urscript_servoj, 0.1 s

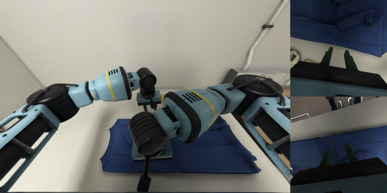R joints 111 12 -95 127 91 -94 114, 278 -35 966, 1 -15 -99, -2 99 -15, 40. L joints 104 9 -85 80 85 -85 71, 510 -31 965, 1 -14 -99, 0 99 -14, 37. Torso joints 455. Base. Head 0 42. Camera 168 0 1378, 74 0 -67, 0 -100 0
servoj([1.9376, 0.2157, -1.6494, 2.2198, 1.5900, -1.6476, 1.9886]) # right
rq_move(163) # right
servoj([1.8165, 0.1654, -1.4794, 1.4050, 1.4887, -1.4917, 1.2360]) # left
rq_move(168) # left
set_torso([0.455])
set_base([0.000, 0.000, 0.0000])
set_head([0.0011, 0.7317])

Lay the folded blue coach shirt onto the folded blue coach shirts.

servoj([1.9234, 0.1037, -1.6466, 2.1159, 1.5641, -1.6038, 1.9964]) # right
rq_move(170) # right
servoj([1.8176, 0.2638, -1.4914, 1.4861, 1.4835, -1.5304, 1.2212]) # left
set_base([0.000, 0.000, 0.0001])
set_head([-0.0007, 0.7320])
